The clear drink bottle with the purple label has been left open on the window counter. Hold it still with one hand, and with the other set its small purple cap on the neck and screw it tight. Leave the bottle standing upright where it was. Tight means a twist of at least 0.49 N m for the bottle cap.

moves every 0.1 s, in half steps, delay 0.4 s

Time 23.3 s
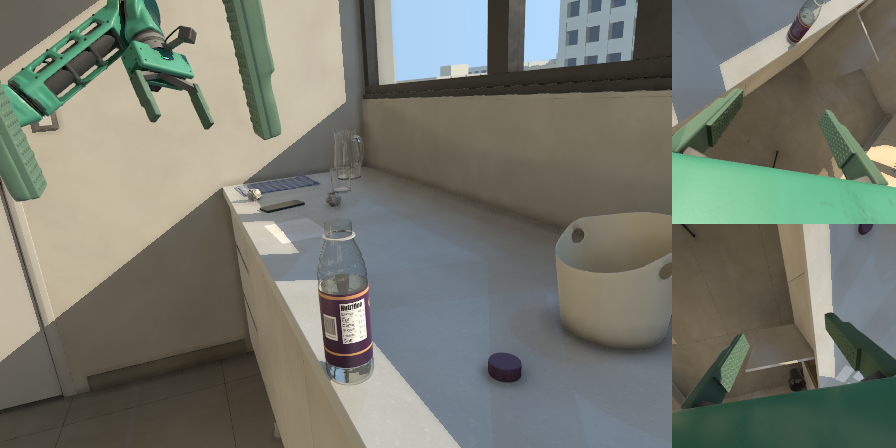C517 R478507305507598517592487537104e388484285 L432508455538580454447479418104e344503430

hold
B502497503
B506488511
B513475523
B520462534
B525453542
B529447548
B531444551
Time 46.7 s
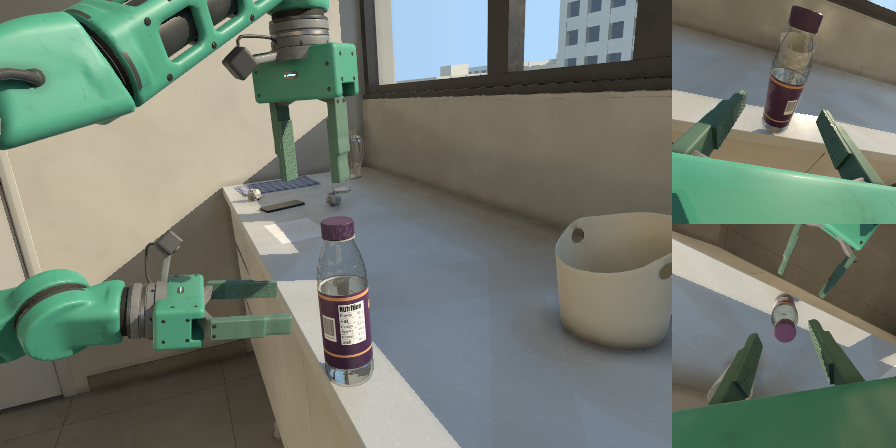C517 R492526379500600500415500553061e438498310 L478564380594517529529500404095e325554349

hold
hold
hold
hold
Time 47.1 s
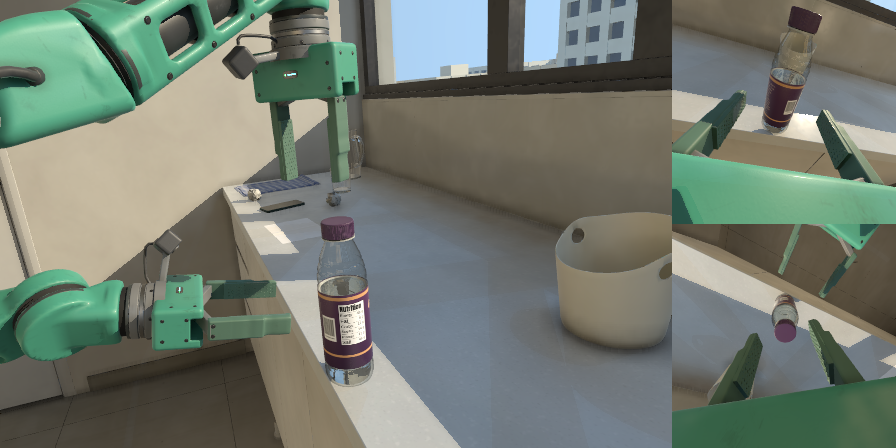C517 R492526379500600500415500553061e438498310 L478564380594517529529500404095e325554349

hold
hold
hold
hold
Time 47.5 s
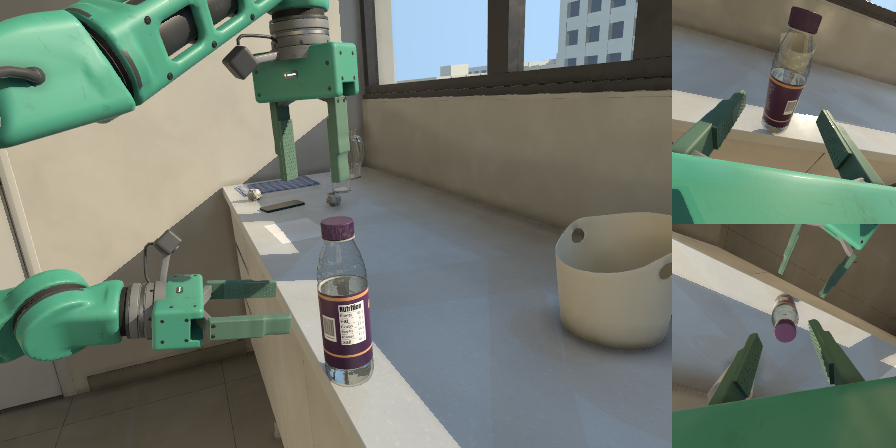C517 R492526379500600500415500553061e438498310 L478564380594517529529500404095e325554349

hold
hold
hold
hold
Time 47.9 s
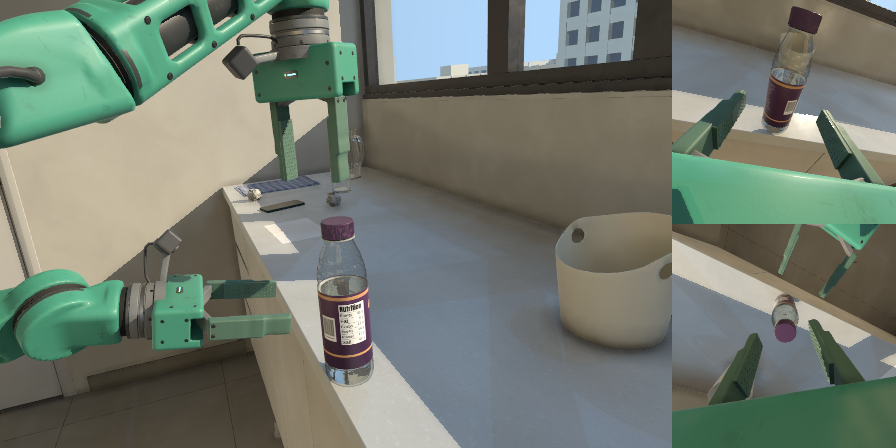C517 R492526379500600500415500553061e438498310 L478564380594517529529500404095e325554349

hold
hold
hold
hold
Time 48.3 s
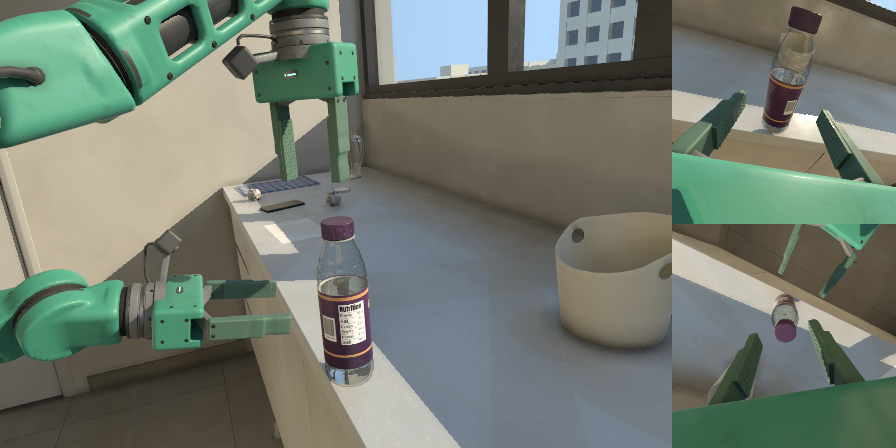C517 R492526379500600500415500553061e438498310 L478564380594517529529500404095e325554349

done
